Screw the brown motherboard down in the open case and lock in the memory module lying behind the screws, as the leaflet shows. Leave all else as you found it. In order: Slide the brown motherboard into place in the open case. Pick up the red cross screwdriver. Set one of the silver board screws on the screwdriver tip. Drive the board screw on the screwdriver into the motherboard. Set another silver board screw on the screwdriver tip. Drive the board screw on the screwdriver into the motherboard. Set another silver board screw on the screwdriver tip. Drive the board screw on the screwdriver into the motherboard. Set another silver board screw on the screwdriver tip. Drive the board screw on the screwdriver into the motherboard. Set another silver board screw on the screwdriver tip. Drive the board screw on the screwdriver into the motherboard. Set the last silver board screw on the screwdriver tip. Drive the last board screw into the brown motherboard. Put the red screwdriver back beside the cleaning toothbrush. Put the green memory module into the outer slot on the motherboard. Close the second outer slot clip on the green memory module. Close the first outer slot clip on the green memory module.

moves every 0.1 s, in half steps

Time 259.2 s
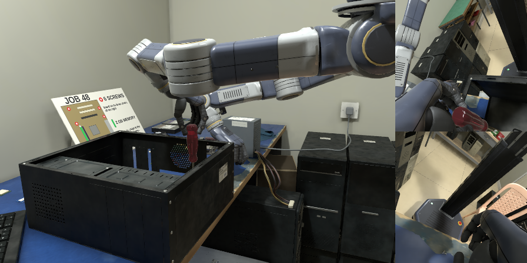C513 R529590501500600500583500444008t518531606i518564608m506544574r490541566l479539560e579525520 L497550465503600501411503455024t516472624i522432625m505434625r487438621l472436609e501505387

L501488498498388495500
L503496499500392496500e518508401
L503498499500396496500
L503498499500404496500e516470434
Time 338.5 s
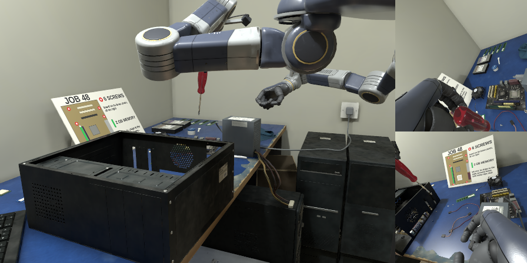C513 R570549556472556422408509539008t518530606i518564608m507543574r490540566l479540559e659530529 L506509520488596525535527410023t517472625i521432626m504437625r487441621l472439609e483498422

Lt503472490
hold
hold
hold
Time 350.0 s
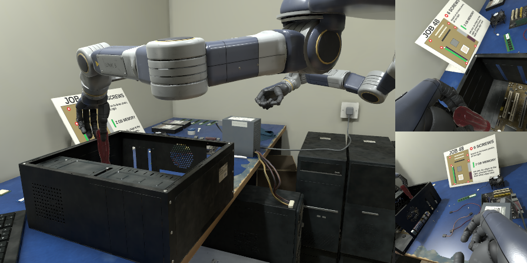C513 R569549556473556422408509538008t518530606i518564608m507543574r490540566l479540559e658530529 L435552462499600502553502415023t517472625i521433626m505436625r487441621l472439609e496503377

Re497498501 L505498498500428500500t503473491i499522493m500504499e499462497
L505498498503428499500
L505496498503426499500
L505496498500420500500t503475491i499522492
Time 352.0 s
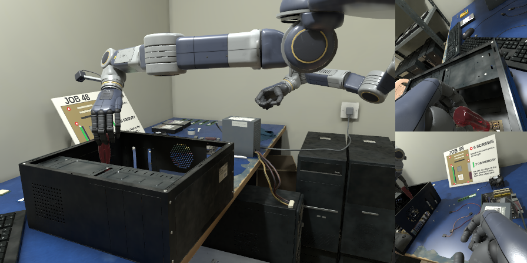C513 R569549556473556422408509538008t518530606i518564608m507543574r490540566l479540559e659529529 L436555463500600498502502600023t516472625i522433626m504436625r487441621l472439609e485499431

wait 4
L504496497
hold
hold
hold
L504500497
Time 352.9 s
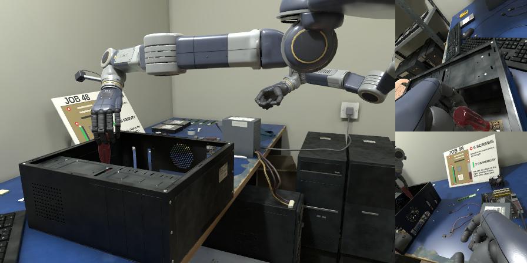C513 R569549556473556422408509538008t518530606i518564608m507543574r490540566l479540559e659529529 L436555463500600498503502600023t516472625i522433626m504436625r487441621l472439609e485499430

L504502497
L504502497
L503502499
hold
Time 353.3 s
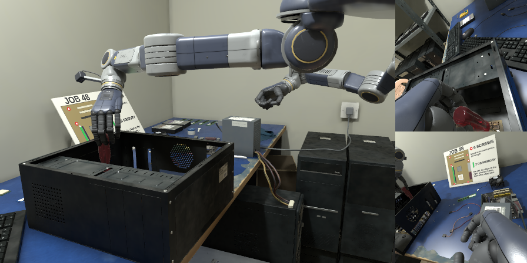C513 R569549556473556422408509538008t518530606i518564608m507543574r490540566l479540559e659529529 L436556462500600498502502600023t516472625i522433626m504436625r487441621l472439609e485499430

L503502499
hold
hold
L505500496500536500500
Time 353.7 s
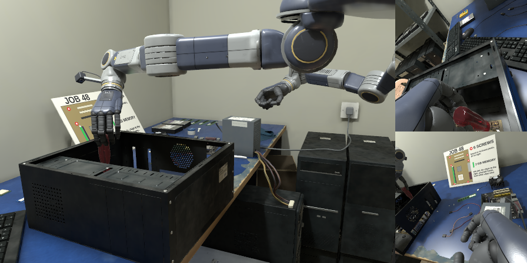C513 R569549556473556422408509538008t518530606i518564608m507543574r490540566l479540559e659529529 L436556463500600498506502600023t516472625i522433626m504436625r487441621l472439609e485500431

L505500496499574502500e490484427
L504500493499588502500t504474491
L504500493500590500500
L502500496501590498500e506480415
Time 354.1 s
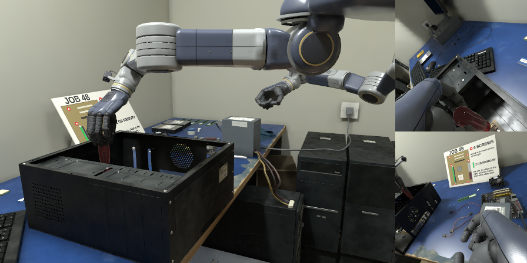C513 R569549556473556422408509538008t518530606i518564608m507543574r490540566l479540559e659530529 L436556462498600499567502574023t516472625i522433626m504436625r487441621l472439609e484496412

L500500496500590500500
L500500496500590500500e518484414
L499500497500590500500
L499500497502590501500e528496420
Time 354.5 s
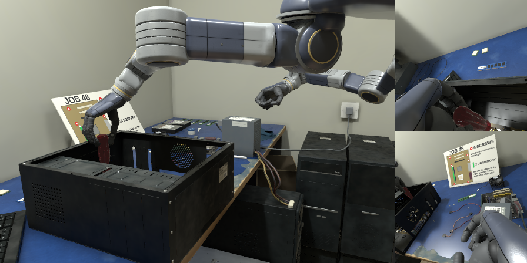C513 R569549556473556422408509538008t518530606i518564608m507543574r490540566l479540559e658530529 L435556461498600499599502513023t516472625i522433626m504436625r487441621l472439609e488492393

L501500498502590501500
L501500498500584500500
L498502499501578498500t504473490i498522492e522500457
L496500498503572499500
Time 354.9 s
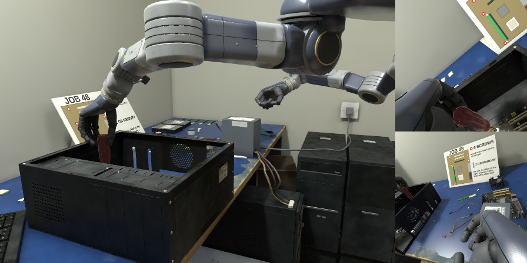C513 R569549556473556422408509538008t518530606i518564608m507543574r490540566l479540559e659530529 L435556462498600500591502458023t516472625i521433626m504437625r487441621l472439609e494493379

Re496498500 L496500498502568501500t503472490e511522479
L498500499500568500500t503470489i500524491
L498500499500568500500t502470489m501505499
L500500500502568501500
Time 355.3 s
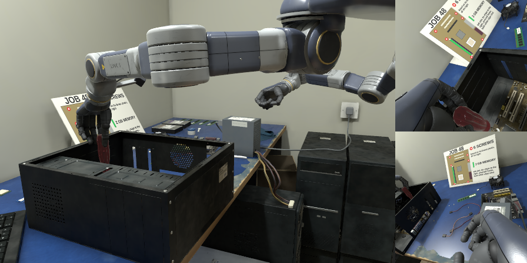C513 R569549556473556422408509538008t518530606i518564608m507543574r490540566l479540559e658530529 L435556462499600502552502415023t516472625i522433626m504436625r487441621l472439609e496500376

L501498503500572500500t503471490e489568535
L502500501500582500500t503473490i498522492m501505498
L502502501500590500500t503474491i498521493m501504498
L502500501499592502500t503475492
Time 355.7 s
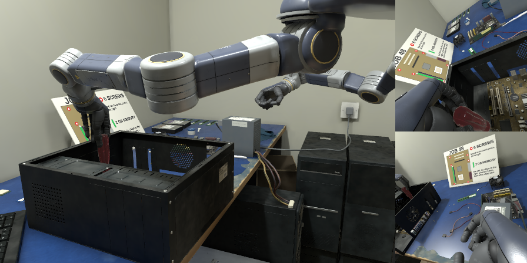C513 R569549556473556422408509538008t518530606i518564608m507543574r490540566l479540559e658530529 L434556462501600503491503400023t516472625i522433626m505436625r487441621l472439609e491511387

L503500504499580502500m500504499
L504500502500544500500t503474491
hold
L502500496497502501500
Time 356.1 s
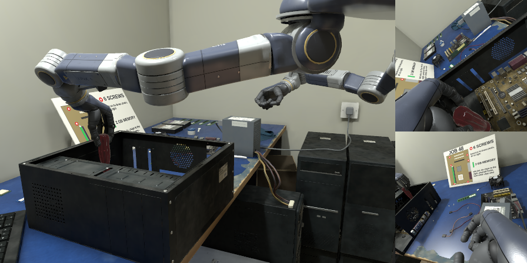C513 R569549556473556422408509538008t518530606i518564608m507543574r490540566l479540559e658530529 L435556463502600503463504407023t516472625i522432626m505436626r487441621l472439609e487509400

L502500496t504474491i498523492m501505498
hold
L501498498
L503490499t503472490
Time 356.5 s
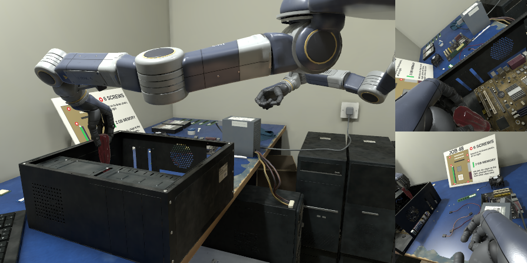C513 R569549556473556422408509538008t518530606i518564608m507543574r490540566l479540559e658530529 L435556463502600502463503407023t517472625i520432626m505436625r487441621l472439609e487509401

L501482498499488502500
L502476496499452502500e515498440
L503478495500420500500e528498411
L505484494500410500500e536498413
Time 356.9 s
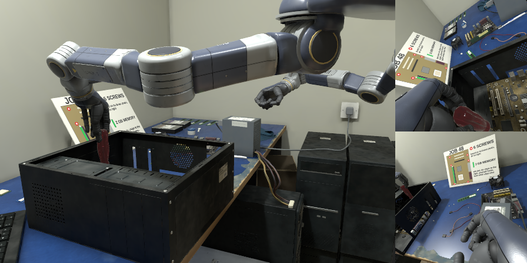C513 R569549556473556422408509538008t518530606i518564608m507543574r490540566l479540559e658530529 L434553462501600502504502400023t517472625i520432626m505436625r487441621l472439609e490508389

L505492496502408501500e532488429
L505496498502414501500e525474448
L504498500502424501500
L504498500502428501500
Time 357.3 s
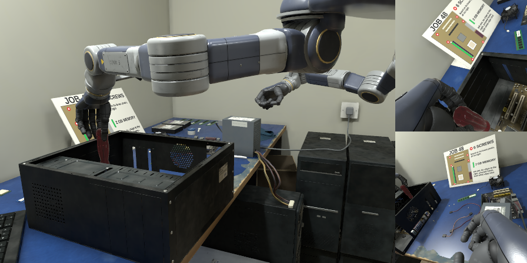C513 R569549556473556422408509538008t518530606i518564608m507543574r490540566l479540559e658530529 L435552462498600502562502422023t517472625i520432626m505436625r487441621l472439609e496503377

L505498498501428498500
L506496497501428498500
L505496498500424500500
L504498500500416500500
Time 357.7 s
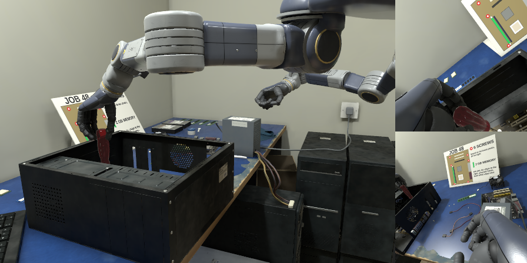C513 R569549556473556422408509538008t518530606i518564608m507543574r490540566l479540559e658530529 L435552461498600501595502468023t517472625i520432626m505436625r487441621l472439609e495495378

L504498500500410500500
L504496500500404500500e464492583
L504496500500400500500
L504498500500398500500t501472490e469502608
